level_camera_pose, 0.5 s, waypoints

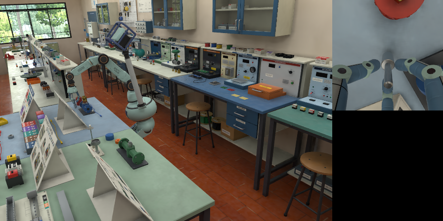R -925 791 2364, 0 100 0, 88 0 -47, 28, tips 0 -22 146, 19 11 146, -19 11 146. Base. Camera 1723, -2 37 93, 100 5 0
R269698841500600500588500453028t500500500i500500500m500500500 B500500500

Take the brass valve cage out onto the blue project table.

R269694841500600500588500453028i501501500
